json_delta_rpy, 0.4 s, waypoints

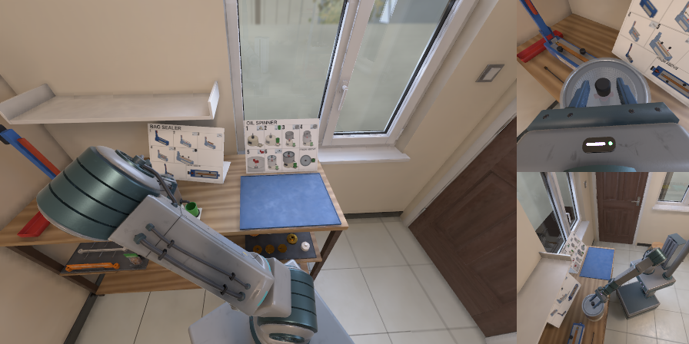R 664 202 1031, 81 20 -54, 24 -97 0, 50. Base. Head -31 43. Camera -5 108 1587, 63 -38 -68, -51 -86 0

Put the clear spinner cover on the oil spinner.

{"arm": {"position": {"x": -14.0, "y": -4.2, "z": 11.6}, "rotation": {"roll": 0.1, "pitch": 0.0, "yaw": 0.0}}}
